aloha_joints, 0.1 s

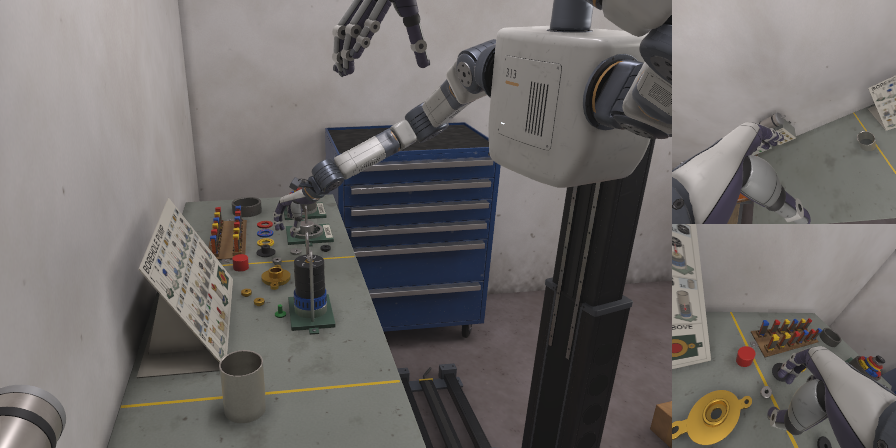R joints -15 57 -5 87 12 -48 95, 434 -613 925, 23 2 -97, 41 -91 8, 43, tips 15 18 124, 23 77 126, 6 75 125, -10 40 66, -21 39 59. L joints 117 45 -76 101 85 -98 55, 530 191 1496, 0 0 -100, -100 0 0, 96, tips 15 12 123, 21 -106 124, 4 -106 125, -13 -107 122, -28 -104 102. Torso joints 914. Base. Camera 871 873 1589, -34 -86 -39, -93 37 -1
[2.046, 0.788, -1.323, 1.762, 1.476, -1.717, 0.954, 1.00, 0.015, 0.012, 0.123, 0.021, -0.106, 0.124, 0.004, -0.106, 0.125, -0.013, -0.107, 0.122, -0.028, -0.104, 0.102, -0.266, 0.999, -0.090, 1.512, 0.206, -0.846, 1.655, 0.45, 0.015, 0.018, 0.124, 0.023, 0.077, 0.126, 0.006, 0.075, 0.125, -0.010, 0.040, 0.066, -0.021, 0.039, 0.059, 0.914, 0.000, 0.000, 0.000]

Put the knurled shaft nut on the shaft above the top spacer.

[2.046, 0.789, -1.323, 1.762, 1.476, -1.717, 0.953, 1.00, 0.015, 0.012, 0.123, 0.021, -0.106, 0.124, 0.004, -0.106, 0.125, -0.013, -0.107, 0.122, -0.028, -0.104, 0.102, -0.047, 1.008, -0.324, 1.224, 0.365, -0.611, 1.308, 0.41, 0.015, 0.019, 0.124, 0.023, 0.073, 0.126, 0.006, 0.073, 0.125, -0.010, 0.040, 0.065, -0.021, 0.039, 0.060, 0.914, 0.000, 0.000, 0.000]
